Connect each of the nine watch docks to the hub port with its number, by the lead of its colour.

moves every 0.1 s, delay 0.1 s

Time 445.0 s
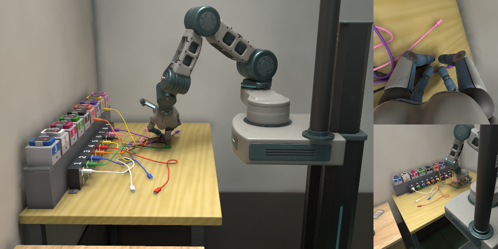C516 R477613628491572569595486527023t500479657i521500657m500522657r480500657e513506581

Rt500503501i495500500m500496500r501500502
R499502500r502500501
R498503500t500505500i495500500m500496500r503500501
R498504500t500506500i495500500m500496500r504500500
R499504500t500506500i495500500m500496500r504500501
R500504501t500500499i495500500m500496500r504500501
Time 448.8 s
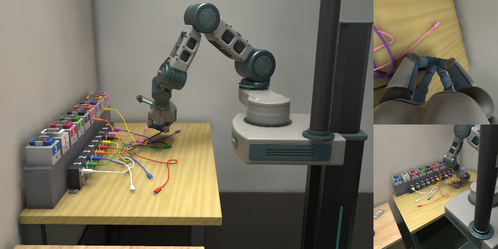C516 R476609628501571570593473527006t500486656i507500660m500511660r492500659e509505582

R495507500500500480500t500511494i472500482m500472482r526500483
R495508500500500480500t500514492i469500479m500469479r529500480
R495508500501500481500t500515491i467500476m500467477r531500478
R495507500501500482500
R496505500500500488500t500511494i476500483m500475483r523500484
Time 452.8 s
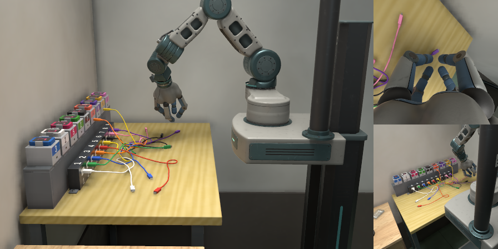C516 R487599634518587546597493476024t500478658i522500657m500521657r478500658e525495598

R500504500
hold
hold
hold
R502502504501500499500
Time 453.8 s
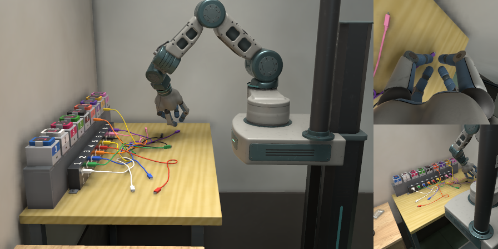C516 R490605639525579556596488473024t500478658i522500657m500521657r478500658e516503595

R504516505508499496500e486524491
R503514503506500498500e493521493
R503511502503500499500e496515496
R501509501e497509499
R500507500e499506500
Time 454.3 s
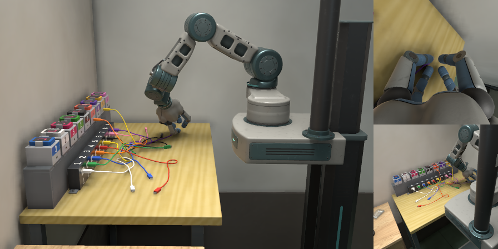C516 R492611641529571564595486472024t500478658i522500657m500521657r478500658e512511592

R500504500e501504500
hold
R500501501
Rr497500502
hold
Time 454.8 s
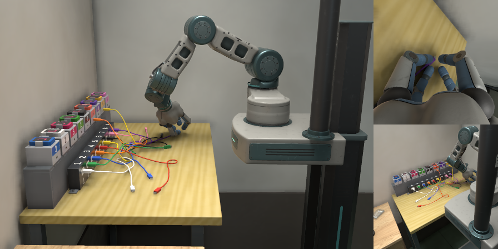C516 R492613641529571564595486473024t500478658i522500657m500521657r481500656e512513592

Rt500505500i495500500m500496500r502500502
R500502501r503500501
R500503501t500506500m500496500r504500501
R500503500t500506500i495500500m500495500r504500500
R499503500t500505500i495500500r504500501
Rt500500499i495500500m500495500r504500500
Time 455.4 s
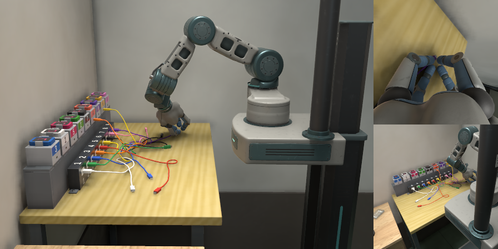C516 R491614641529571564595486473013t500484658i516500657m500516657r486500657e511514592

R500504501t500499499i495500500m500495500r505500500
R500505501i495500500m500495500r506500499
Ri495500500m500495500r506500499
R500503501i494500500m500494500r507500499
R500501501m500493499r506500499
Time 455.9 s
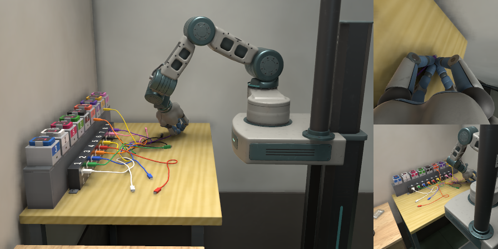C516 R491614641529571564595487472009t500484657i511500658m500512659r488500659e511514592

R500496501t500508496i486500492m500486492r514500492
R500492501t500517490i474500481m500474481r526500481
R501487502t500521488i469500476m500469476r531500476
R502484503t500515492i478500485m500477485r523500485
R503483504t500511494i485500490m500483489r516500490
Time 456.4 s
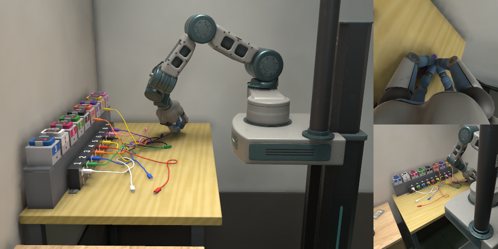C516 R491610642528571564595486473008t500483657i507500657m500511658r492500657e513510593

R503485505m500483490
R502488504
R502492503
hold
hold
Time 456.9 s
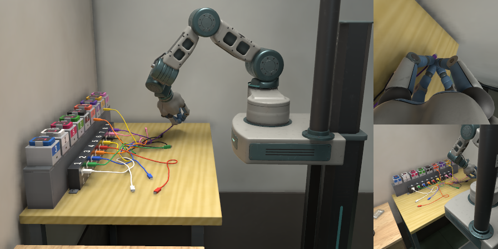C516 R493604644529571564595486473009t500483657i508500657m500511658r492500657e516507594

hold
R499495501500498500500
R499490501500495500500
R497484501501491501500
R495481500501487501500
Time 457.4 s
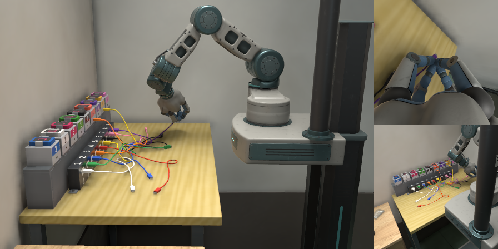C516 R492600644524571566597487480009t500483657i508500657m500511658r492500657e519503594

R491479498501484501500
R488480497501482501500
R485481495501481501500
R483483494501481501500
R482485493501481501500e520492497
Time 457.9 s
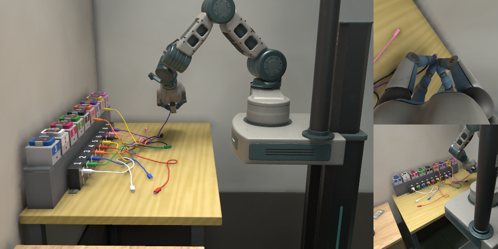C516 R485590643500570571599488512009t500483657i508500657m500511658r492500657e529495592

R482487492501481501500e519492498
R482487490501481502500
R480489489501481502500
R480491489501481501500
R480492489500481501500
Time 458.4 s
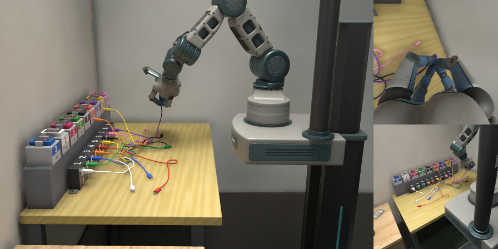C516 R474584637474569568589490545009t500483657i508500657m500511658r492500657e537490591

R480492489500481502500t500513494i483500490m500481489r518500489
R480493488500481502500t500515492i480500487m500477486r521500486
R480494486500481502500t500514493i481500488m500479487r519500487
R479495486499481502500t500515492i480500487m500477486r521500486
R479497486499481501500t500514493i481500488m500479487r519500488
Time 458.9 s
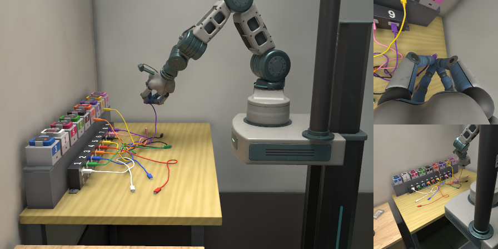C516 R462580630450568554569492572009t500483657i507500657m500511658r492500657e543487594

R479497486499481501500i480500487m500477486r521500487
R479498485499481502500t500517491i477500484m500474483r524500484
R479499484499481502500t500519489i474500481m500471480r527500481
R479500484499481501500t500521487i471500478m500468477r530500477
R479501484499481501500t500524486i468500475m500466474r533500475
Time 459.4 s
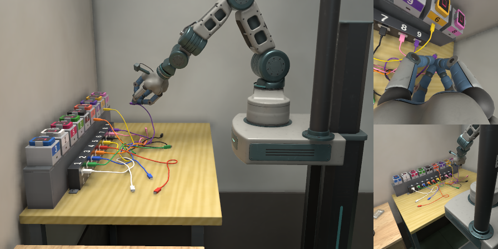C516 R451579621434567533540494591008t500483657i507500656m500511658r492500657e544485598

R479502484499481501500
R479503484499481501500
R478505484498481501500r532500475
R478506484498481502500
R480506487498483502500
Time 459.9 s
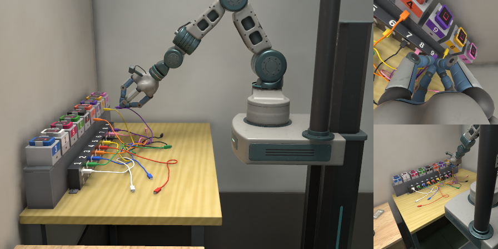C516 R439581611425566507507497600008t500483657i507500656m500511657r492500657e539487604

R483506489499485501500
R484507491499490500500
R484507494499494500500t500522488i472500479m500469478r529500478
R487506497t500516491i479500486m500476485r522500485
R492504499t500511494i486500491m500483490r515500490
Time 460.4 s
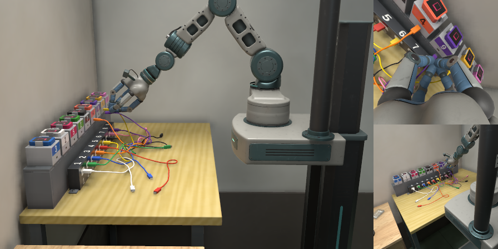C516 R431585607425565494491498600008t500483657i507500656m500511658r492500657e531491607

Rr515500491
R499500500
hold
hold
hold
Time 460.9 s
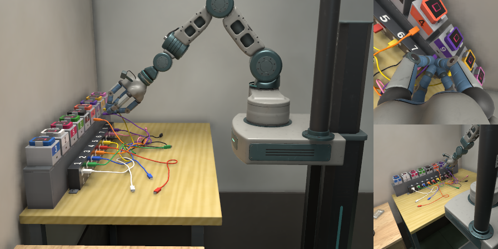C516 R430585607425565494491498600009t500483657i507500657m500511658r492500657e530492607

R498500500499499500500
R495501499498498500500e498505504
R494501500498499500500e498505503
R496500500e499505502
R497499499e499501499
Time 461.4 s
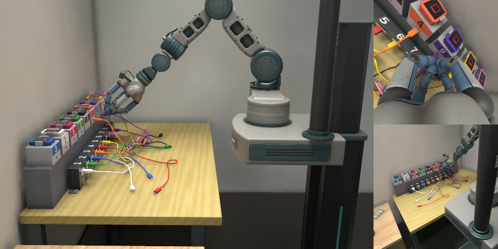C516 R428585607425565492489501599009t500483657i507500657m500511658r492500657e529494608

R497500500
R496500500
R496500500
Rt500514493i482500488m500479487r519500488
R496500500500500501500t500516492i478500486m500475485r523500485
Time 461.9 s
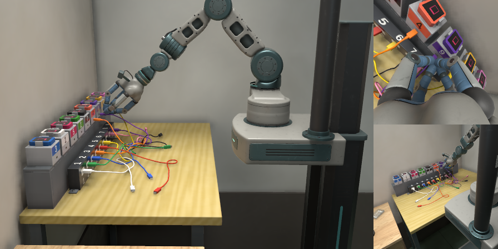C516 R427585606425566492489501599009t500483657i507500657m500511658r492500657e529494608

Rt500518490i475500483m500472482r526500482
Rt500520488i473500480m500469478r529500479
R497499500t500524486i469500476m500465474r533500475
hold
hold
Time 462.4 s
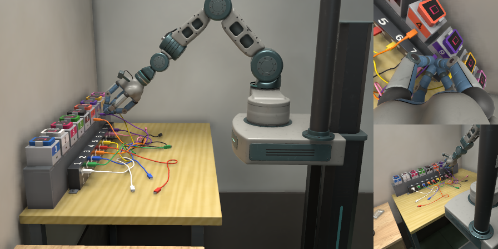C516 R427585607425565491489501599008t500483657i506500656m500511658r492500657e529494609

R495499500i469500476
R494499500
R494499500
hold
hold
R493499500500500499500
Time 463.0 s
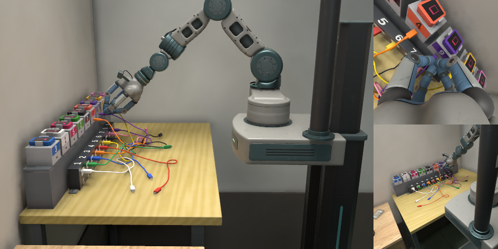C516 R427585607425566491489501599008t500483657i506500656m500511658r492500657e528494609

R492499500499499498500
R491499501499500499500
R492499501
hold
R497500500
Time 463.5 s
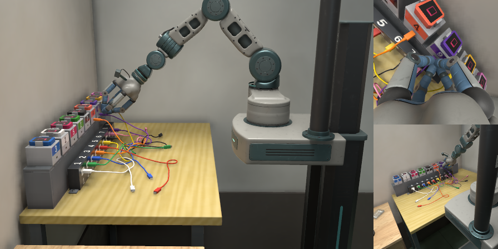C516 R425585607427568490488502599008t500483657i506500656m500511658r493500657e527494609

R498500500500500500500
hold
hold
R499500500t500523486i470500476m500466475r531500476
R500500500500500500500t500517490i479500484m500476482r521500483
R500500500502498500500t500504497i499500496m500495494r502500495
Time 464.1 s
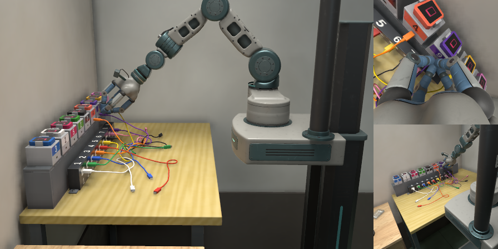C516 R424585607427568490488502599008t500483657i507500656m500511658r493500656e526494609

R500500499504497500500t500495500i514500501m500510499r487500500
R502500499509494499500t500494501i515500502m500511501r485500502
R503500498513491499500t500493501m500509501
R503500496515490500500t500497501r491500502
R503500495515489500500i505500501r497500501
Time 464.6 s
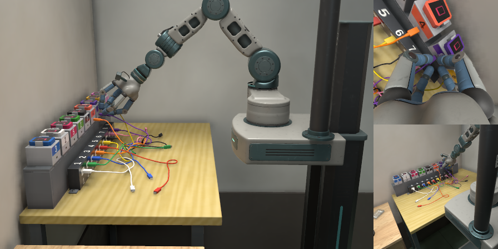C516 R425585606428569493476485596026t500477657i520500657m500522657r478500657e527493607

R502502496515489499500i504500501
R501503497515490499500i502500500
R501504496514490500500
R501504496514490500500i499500500
R501504498515490500500
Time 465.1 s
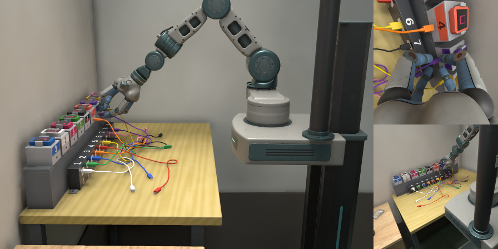C516 R426587604429571498459461582026t500477658i523500657m500522657r477500658e526493604

R499504497514490499500
R499502498509494499500
hold
hold
R501499500t500506500i494500500m500496501r506500500
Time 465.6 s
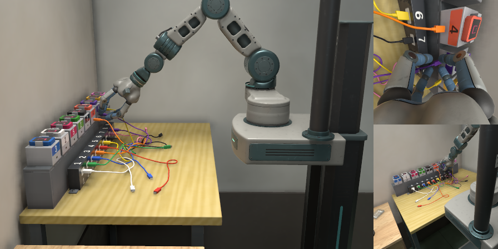C516 R426588604430571501451450572026t500477658i522500658m500522657r477500658e525493603

R502499500
R502499500t500506500m500495500r506500500
Rt500505500i495500500m500494500r506500500
Rt500504498i495500497m500494497r506500497
Rt500509495i486500493m500486493r513500493
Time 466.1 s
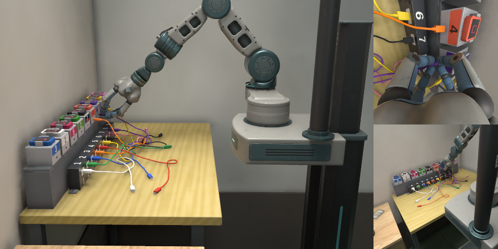C516 R427587603430571501451450572012t500485658i515500658m500515658r485500658e526492603

R498498500t500509495i486500493m500487493r513500493
R497497500t500509496i487500494m500488494r514500493
R496497501t500511495i484500492m500486493r517500491
R495499501t500513494i482500490m500484491r519500489
R494500501t500512494i483500490r519500490
